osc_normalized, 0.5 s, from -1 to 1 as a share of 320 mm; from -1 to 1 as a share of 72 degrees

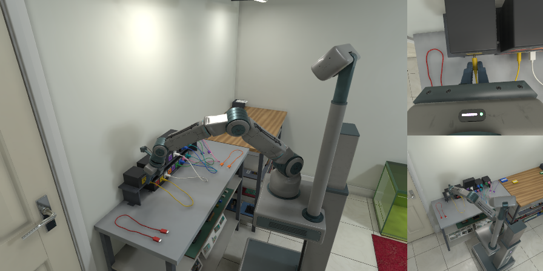R 688 260 133, 41 -2 -91, -7 -100 0, 11. Base. Camera 70 1116 848, 33 -85 -42, -93 -36 0

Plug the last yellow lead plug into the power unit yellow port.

[0.037, -0.003, -0.001, 0.006, -0.002, 0.000, 1.00, 0.000, 0.000, 0.001]
